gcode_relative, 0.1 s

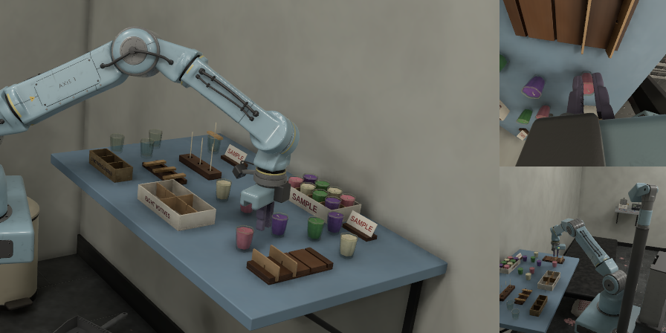R 640 -278 85, 1 -2 -100, -80 -60 0, 14. Base. Camera 20 -1760 806, 34 87 -35, 94 -32 11

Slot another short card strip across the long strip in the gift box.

G91 G1 X6.5 Y-16.4 Z-0.4 A0.5 B-0.2 C-4.3 S14.0
